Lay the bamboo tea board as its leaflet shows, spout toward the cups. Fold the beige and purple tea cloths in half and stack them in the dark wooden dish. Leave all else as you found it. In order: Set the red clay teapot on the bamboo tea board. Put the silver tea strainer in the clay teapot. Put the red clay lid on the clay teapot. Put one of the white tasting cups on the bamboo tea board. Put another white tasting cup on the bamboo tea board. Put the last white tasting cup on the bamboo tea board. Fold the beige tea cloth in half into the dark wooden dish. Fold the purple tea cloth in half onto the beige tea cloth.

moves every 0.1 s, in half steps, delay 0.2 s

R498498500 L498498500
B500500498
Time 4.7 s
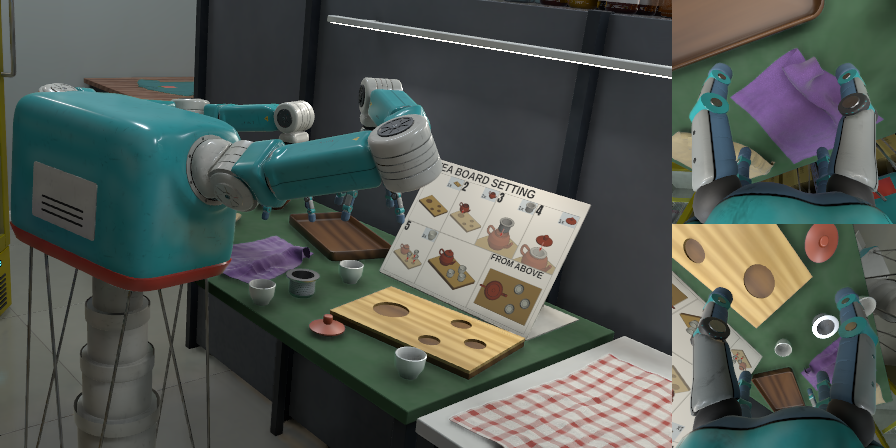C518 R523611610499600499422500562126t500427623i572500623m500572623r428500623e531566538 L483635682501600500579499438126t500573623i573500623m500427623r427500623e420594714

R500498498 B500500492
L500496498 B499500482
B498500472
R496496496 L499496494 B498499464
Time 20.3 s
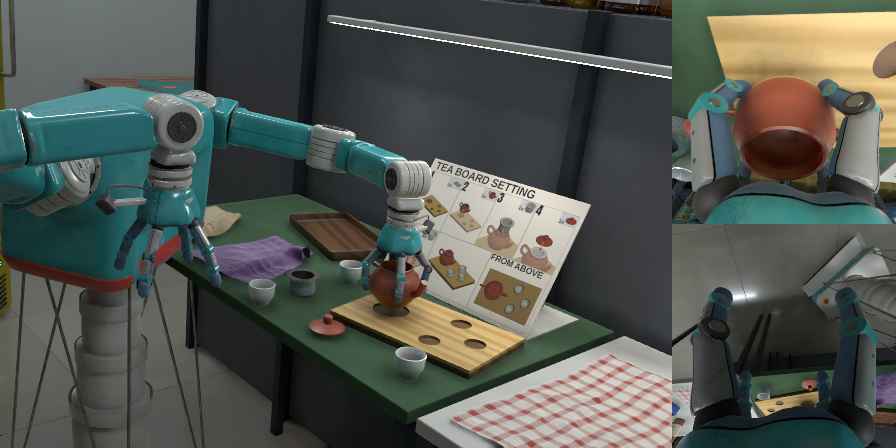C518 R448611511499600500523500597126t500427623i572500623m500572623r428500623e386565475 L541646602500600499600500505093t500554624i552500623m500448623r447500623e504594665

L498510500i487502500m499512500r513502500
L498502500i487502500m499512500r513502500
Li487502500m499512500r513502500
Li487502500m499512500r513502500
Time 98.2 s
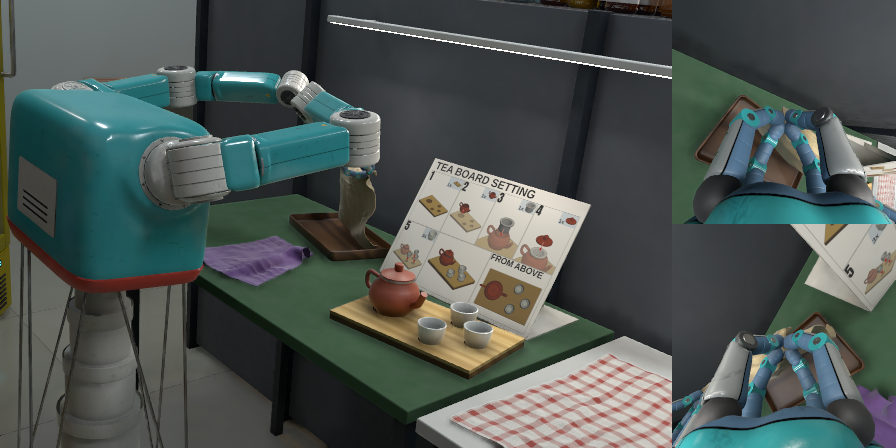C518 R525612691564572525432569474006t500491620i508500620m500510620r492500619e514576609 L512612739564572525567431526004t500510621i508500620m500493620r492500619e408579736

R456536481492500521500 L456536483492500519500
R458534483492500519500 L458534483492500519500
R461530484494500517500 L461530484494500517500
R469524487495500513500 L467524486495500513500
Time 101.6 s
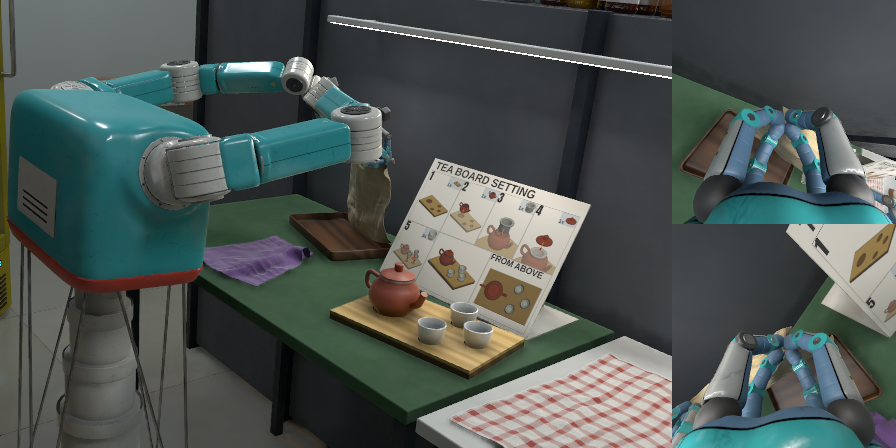C518 R536604694571564530441577475005t500491620i508500620m500510620r492500619e515574607 L519599740571564530559423524004t500510621i508500620m500493620r492500619e410575734

hold
hold
hold
hold
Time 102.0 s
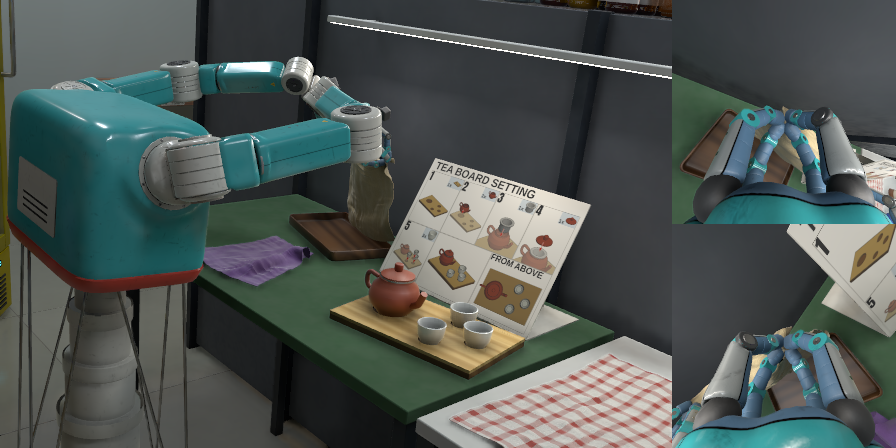C518 R536604694571564530441577475005t500491620i508500620m500510620r492500619e514574608 L519599740571564530559423524004t500510621i508500620m500493620r492500619e410575734

hold
hold
hold
hold
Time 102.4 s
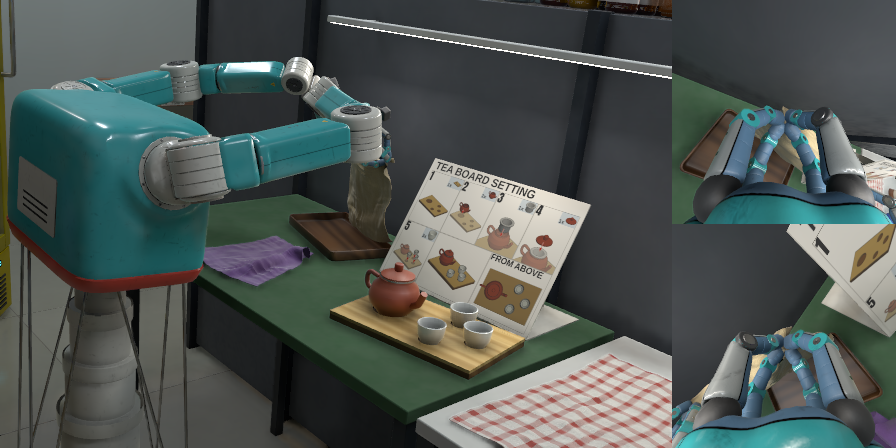C518 R536604694571564530441577475005t500491620i508500620m500510620r492500619e514574608 L519599740571564530559423525004t500510621i508500620m500493620r492500619e410575734

hold
hold
hold
R498498498 L498498498
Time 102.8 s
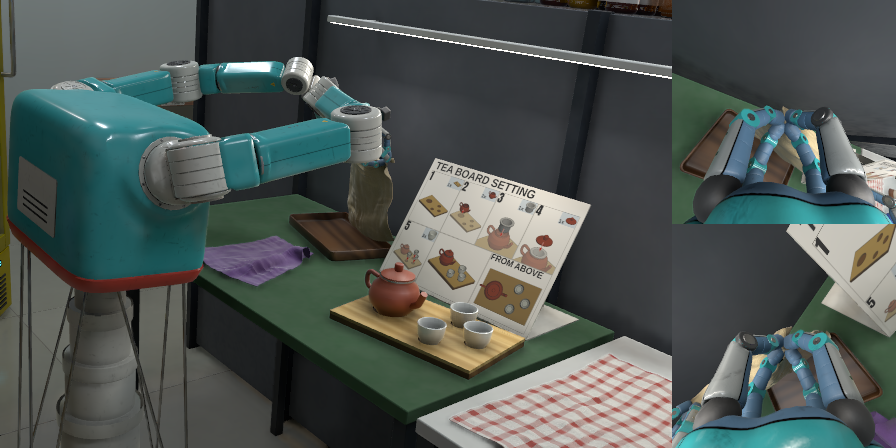C518 R536604694571564530441577475005t500491620i508500620m500510620r492500619e514574608 L519599740571564530559423525004t500510621i508500620m500493620r492500619e410575734

R496502502 L496502502
R494508503 L494510503
R490514503498500502500 L490514503500498502500e493502507
R484518500498500504500 L486518501498498504500e491500507
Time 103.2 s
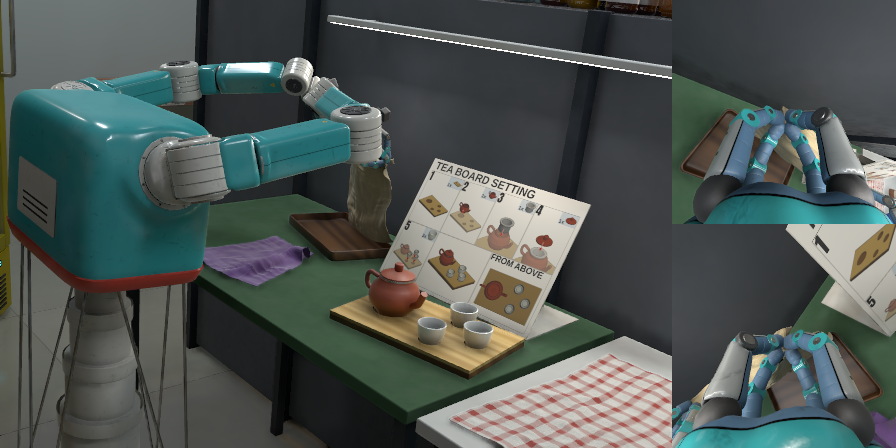C518 R535605694571564530441577475005t500491620i508500620m500510620r492500619e514574608 L518600741571564530559423525004t500510621i508500620m500493620r492500619e410575734

R478522498497500506500 L480522498497500506500
R474526495497500508500 L476528497497500508500
R468532495497500510500 L470534495495500510500
R465536490495500512500 L465536490495500513500
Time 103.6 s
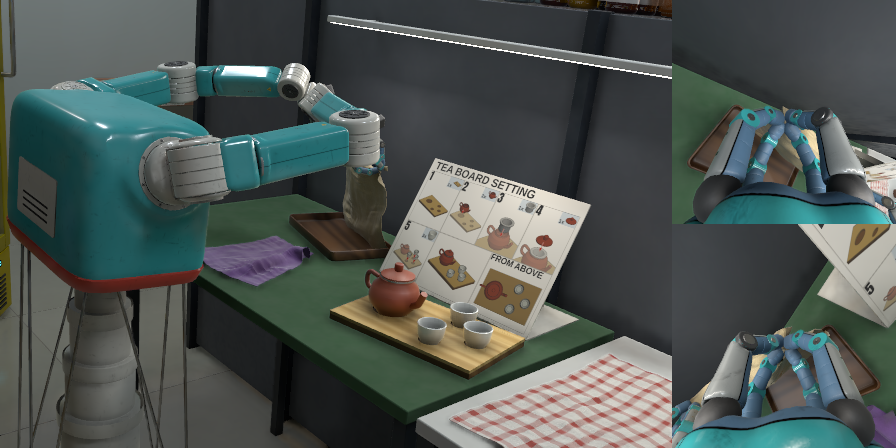C518 R532610694568567529438574474005t500491620i508500620m500510620r492500619e514576609 L515605741568567529562426526004t500510621i508500620m500493620r492500619e408576736

R459538486492500515500 L459536488492500515500
R456538481492500519500 L456538481492500517500
R456538479492500519500 L454538479492500519500
R456536481492500519500 L456536479492500521500
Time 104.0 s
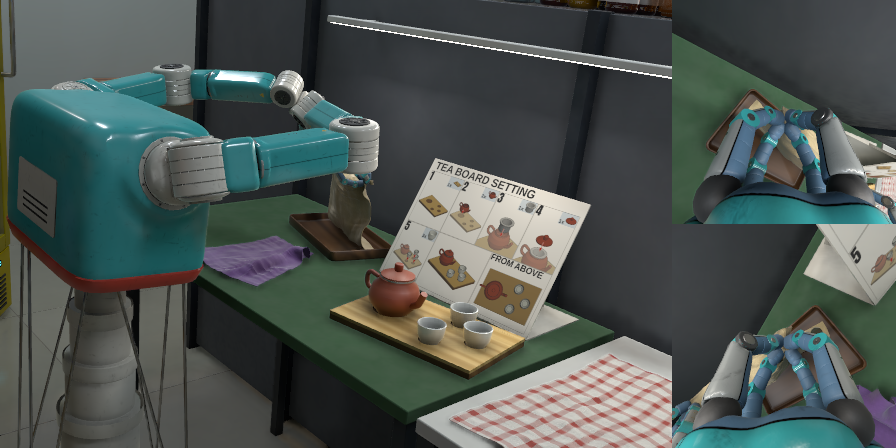C518 R524618692561575526431566471005t500491620i508500620m500510620r492500619e514580610 L507614739561575526569434529004t500510621i508500620m500493620r492500619e405578738

R458534481492500519500 L458534481492500519500
R462532482492500517500 L461530484492500517500
R469526487495500513500 L469524487493500513500
R475520489495500512500 L475518487495500512500
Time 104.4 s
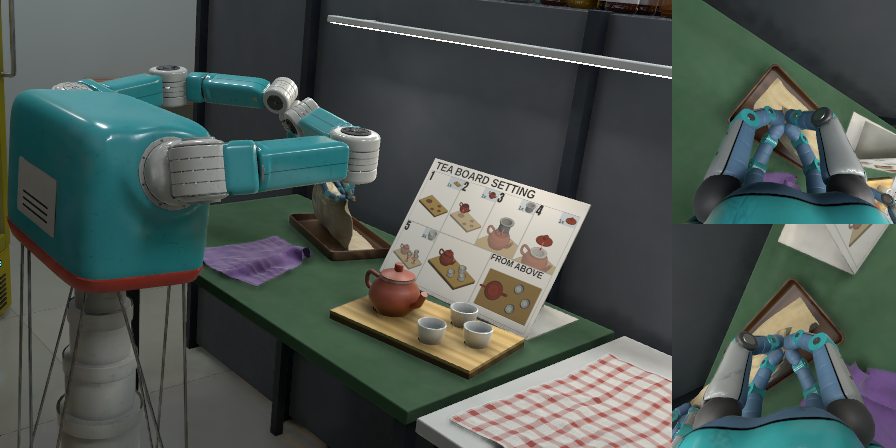C518 R515627688550584521423554467005t500491620i508500620m500510620r492500619e514584610 L498622735550584521577446533004t500510621i508500620m500493620r492500619e402580740

R481512492497500508500 L481512490497500508500
R487506493497500506500 L487508493497500506500
R492502495 L492504497
hold
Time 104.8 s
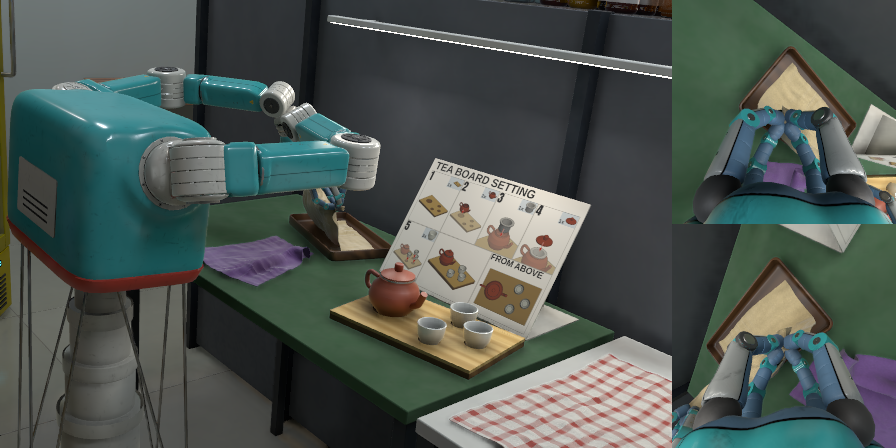C518 R509632686543588518419547465005t500491620i508500620m500510620r492500619e514587610 L493627733543588518581453535004t500510621i508500620m500493620r492500619e400581741

hold
hold
hold
R500502498 L500502498
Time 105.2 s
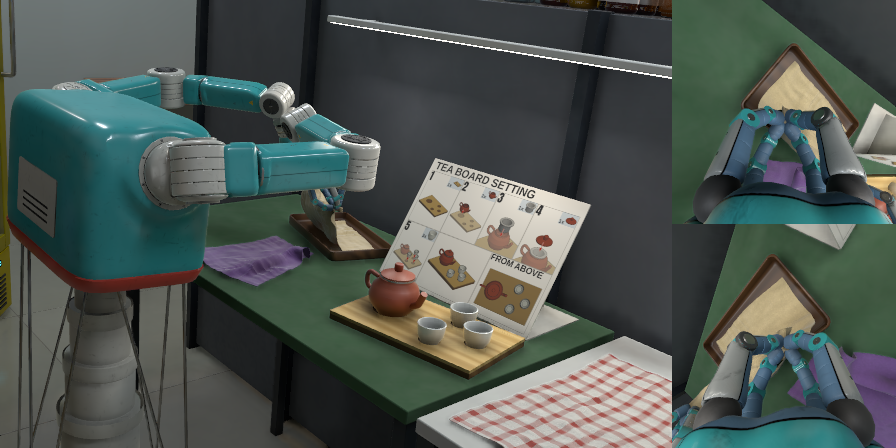C518 R509632686543589518418546465005t500491620i508500620m500510620r492500619e514588610 L492627733543589518582454535004t500510621i508500620m500493620r492500619e400581741

R500508498 L500510498
R504512498 L504518498
R510516501502500498500 L510522501502500498500
R518522504502500496500 L518528504502500496500
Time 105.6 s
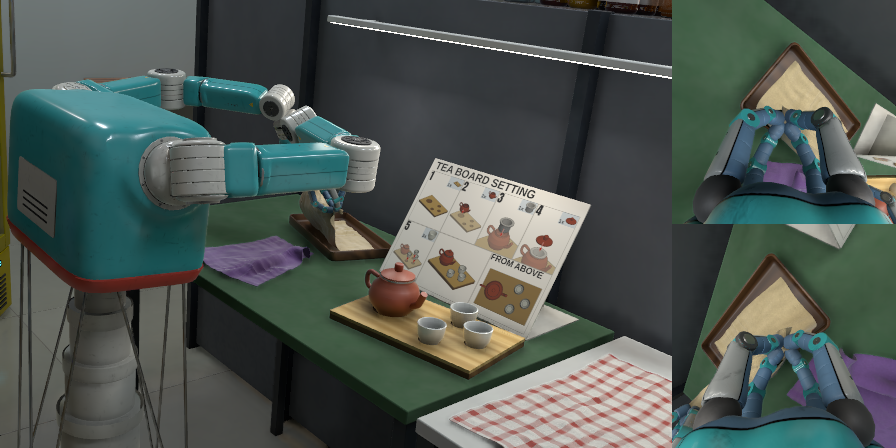C518 R509634686543589518418546465005t500491620i508500620m500510620r492500619e514588609 L493629733543589518582454535004t500510621i508500620m500493620r492500619e400582741

R524526505503500494500 L523532507503500494500
R527530507503500492500 L527540507503500492500
R531532507505500490500 L531542509505500490500
R535534510505500488500 L537542510505500488500
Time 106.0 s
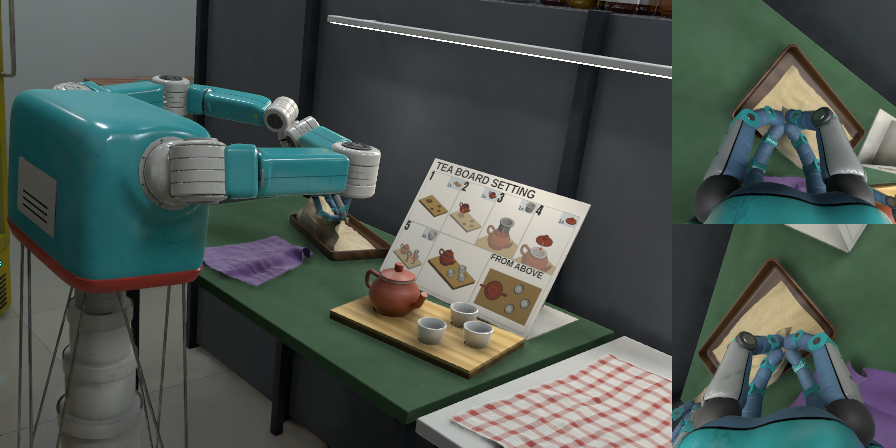C518 R514639687545587519420549466005t500491620i508500620m500510620r492500619e515591609 L497636734545587519580451534004t500510621i508500620m500493620r492500619e403586740

R539534510505500488500 L539542512505500488500
R535528510505500488500 L537536510505500488500
R529524509505500490500 L531530509505500490500
R523520507503500492500 L523522507505500492500
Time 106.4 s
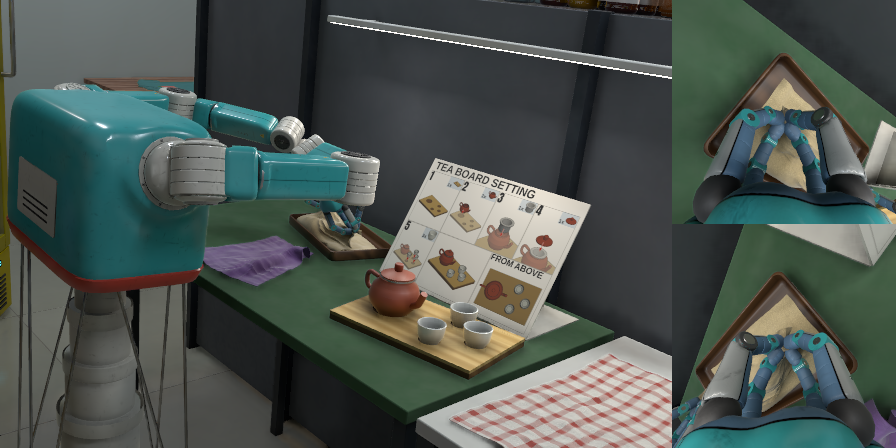C518 R522647689552582522424557468005t500491620i508500620m500510620r492500619e515595608 L506646736552583522576444532004t500510621i508500620m500493620r492500619e407593737

R517516506503500494500 L517518506503500494500
R513510505 L512514503
R510506503 L508508503500500498500
R504502500 L504502500
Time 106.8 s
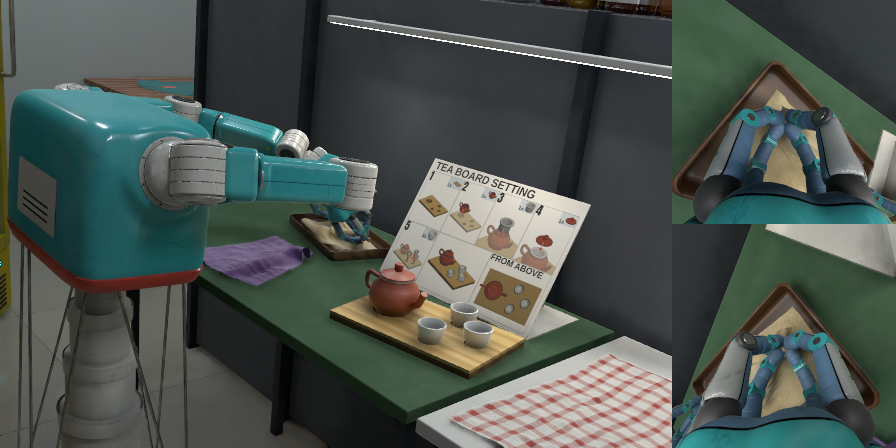C518 R527651691556579524427561469005t500491620i508500620m500510620r492500619e514598608 L511651738556580524573439531004t500510621i508500620m500493620r492500619e410597734

R500500498500500498500 L500498500502500498500
hold
hold
hold
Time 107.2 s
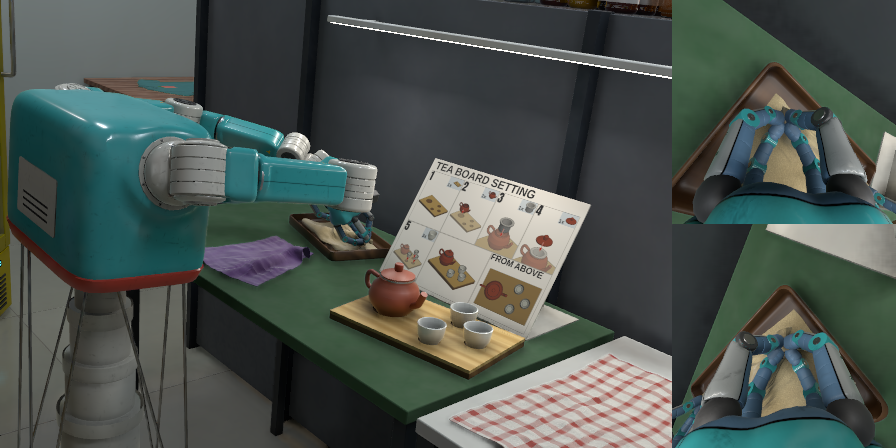C518 R528653691557579524428562469005t500491620i508500620m500510620r492500619e514599609 L512653738557579524573438530004t500510621i508500620m500493620r492500619e411598733

hold
Rt500507496i488500493m500488493r509500494 Lt500492495i488500493m500511493r509500495
R498494500t500491501i506500500m500505500r493500501 L500494498t500508500i506500500m500493500r492500501
R498492500t500475503i527500503m500525503r473500504 L500492498t500525502i527500503m500472503r473500504
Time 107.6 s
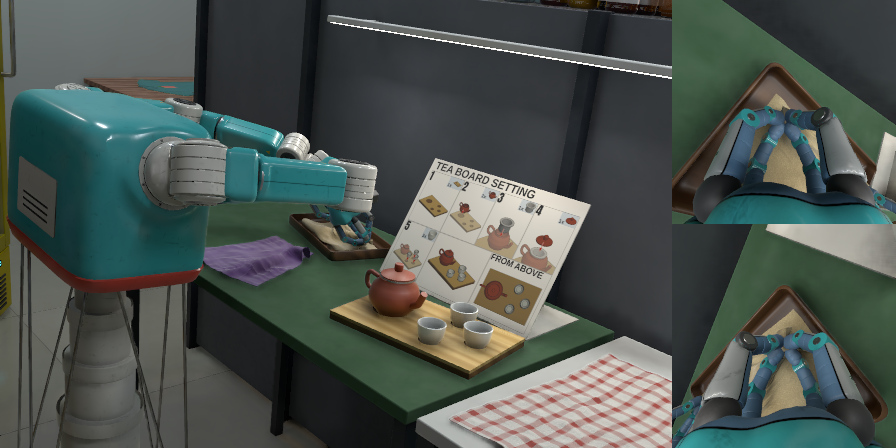C518 R528653691557579524428562469006t500491620i508500620m500510620r492500619e514599609 L512653738557579524573438530004t500510621i508500620m500493620r492500619e411598733

R498490498t500471503i534500503m500532503r466500504 L500490498t500527502i534500503m500466503r467500504
R498480498t500476501m500527502 L498480500t500523501m500471502
R498470500 L496470500t500512500m500484500
R498458498500496502500i506500500m500506500 L490458495498500502500i506500500
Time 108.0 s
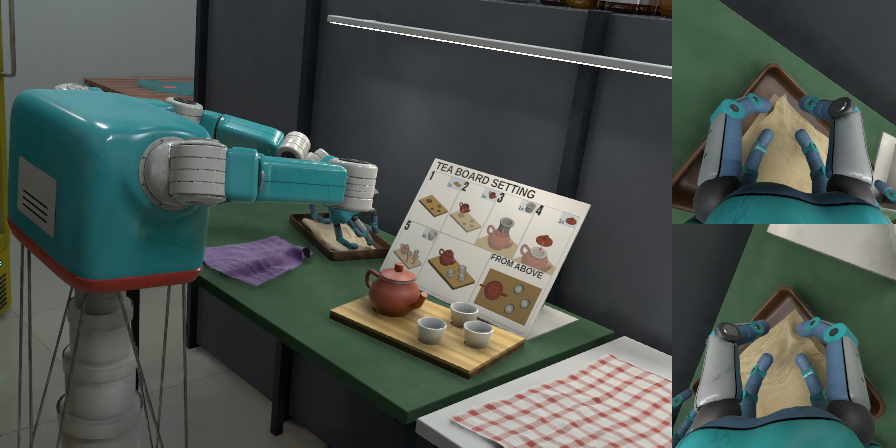C518 R528651691557579524428562469054t500466624i533500623m500533623r467500623e514598608 L512651738556579524573439530053t500534623i533500623m500468623r467500623e411598733

R496452496498492502500t500498500 L483452490m500498500r497500500
R493454493494486501500 L469454485498498504500e482466516
R488462495492480501500 L456464479495496508500
R487468495490474503500 L443470472495496510500
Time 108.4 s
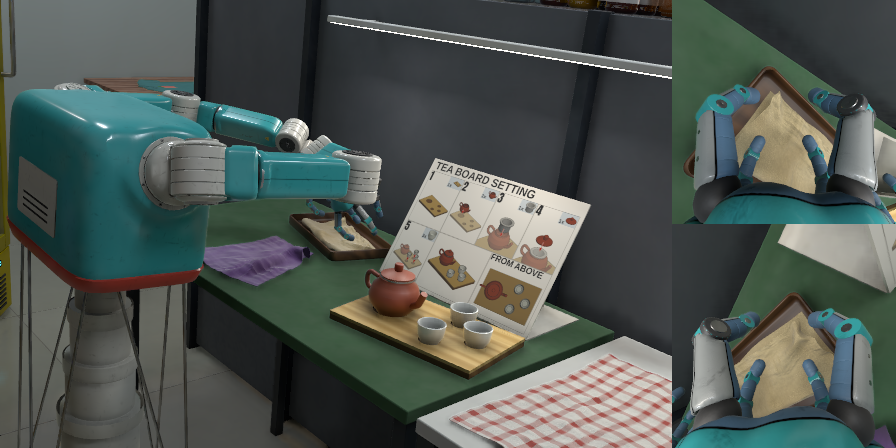C518 R528643691555580525428560465071t500458623i542500623m500542623r458500623e515594607 L509643737556580524573440531072t500542623i542500623m500457623r458500623e409594735

R487472493488470503500 L435472465495496510500
R483474494486466502500 L432474461493496511500
R482478496486466502500 L434478459493496511500
R480482498487466505500 L434482459493496511500
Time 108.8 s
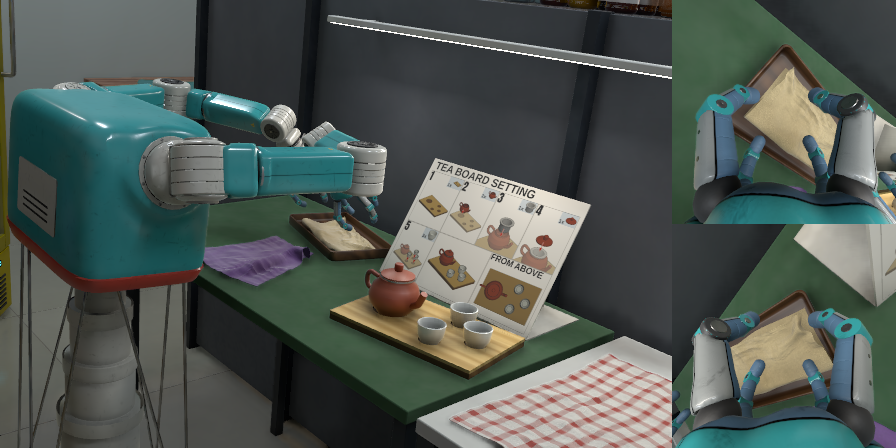C518 R525637689548583529436556447072t500458623i542500623m500543623r457500623e517589605 L497637731550584522576446536072t500542623i542500623m500457623r458500623e403588740

R480486500487468505500 L436486457493494511500
R478488500486468502500 L438488455495494512500
R476490501486468502500 L439490453495496512500
R474492503487468505500 L441490453493496511500
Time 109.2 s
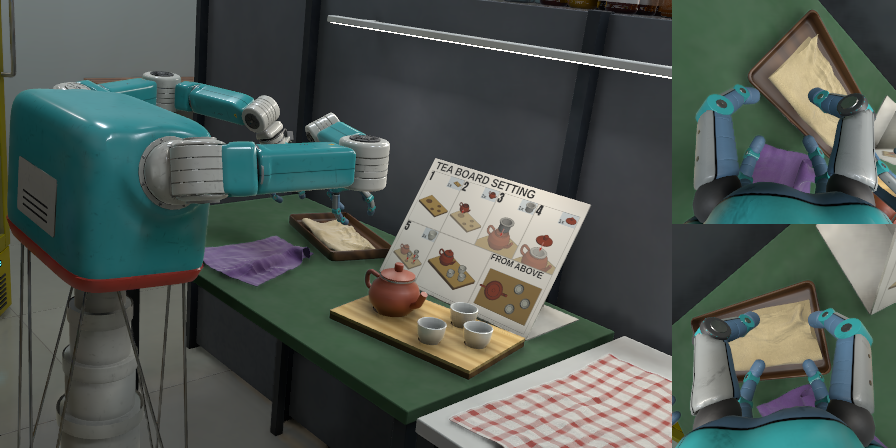C518 R520634689538587531451547427072t500458623i542500623m500543623r457500623e518586603 L483634721542589520579454541072t500542623i542500623m500457623r458500623e397584743

R473492505487468505500 L443492452493496511500e487484505
R471494505486466502500 L445494452493496511500
R469494507486466502500 L445496450493496511500
R467496507485468504500 L449496448493496511500
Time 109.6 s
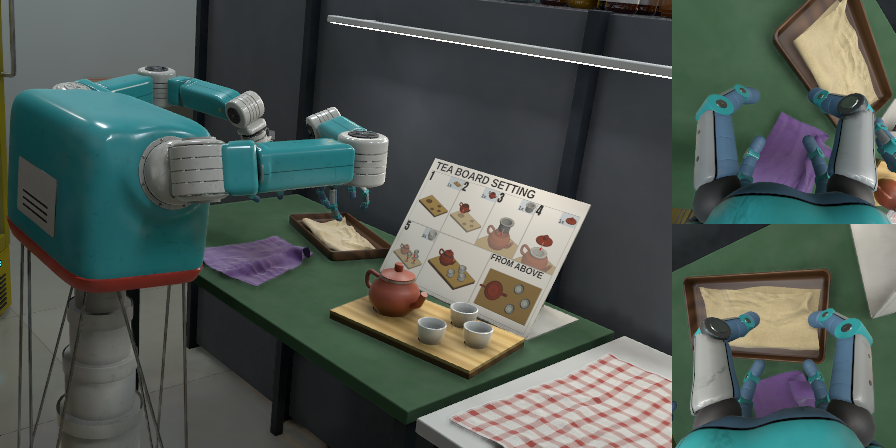C518 R515633690528591530469538413072t500457623i542500623m500543623r457500623e518584604 L470633711534593516581462546072t500542623i542500623m500457623r458500623e393581744

R463498508487468505500 L451496449495496512500
R463498508488468503500 L453498447495496512500
R461498508486466502500 L453498447493496511500
R459498508486466502500 L455498447493496511500
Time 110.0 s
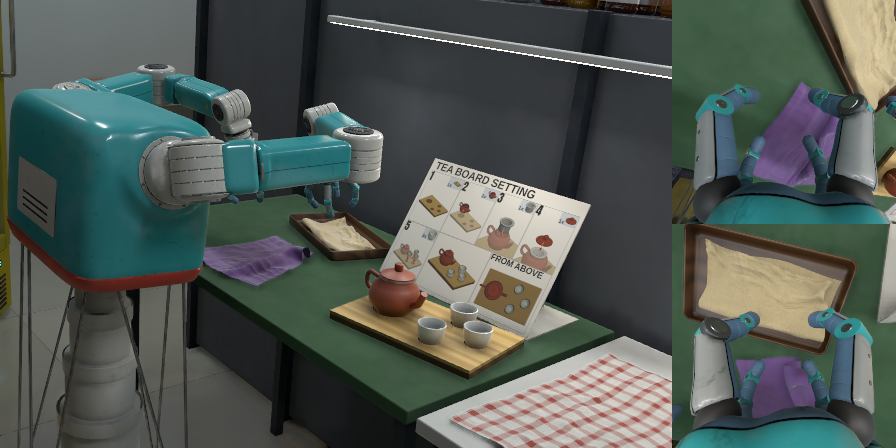C518 R508633692518595526491528404072t500457623i542500623m500543623r457500623e516583608 L459633701526596513582471550072t500542623i542500623m500457623r458500623e393580744

R455498509487468505500 L457498447495494512500
R455498509487468505500 L461500448495494512500
R453500507486468502500 L463500448493496511500e523494488
R449500509486468502500 L463500448493496511500
